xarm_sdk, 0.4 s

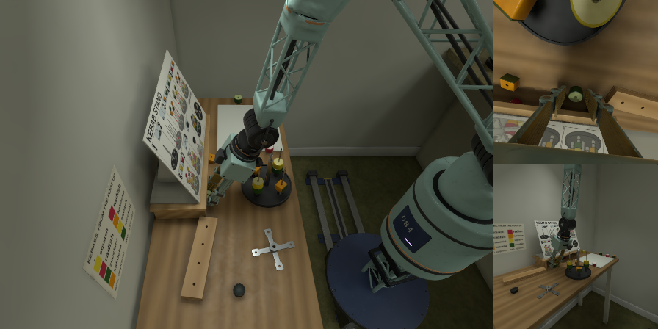R 750 -285 33, 42 -9 -90, 22 98 0, 53. Base. Camera 821 286 874, -20 -61 -77, -96 26 5
arm.set_servo_cartesian([749.6, -284.9, 33.4, -179.9, 25.5, 167.5])
arm.set_gripper_position(255)
base.move(0.0, 0.0, 0.0)

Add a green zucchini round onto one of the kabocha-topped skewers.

arm.set_servo_cartesian([750.1, -285.0, 33.3, -179.9, 25.7, 167.0])
arm.set_gripper_position(25)
base.move(0.1, 0.1, 0.0)
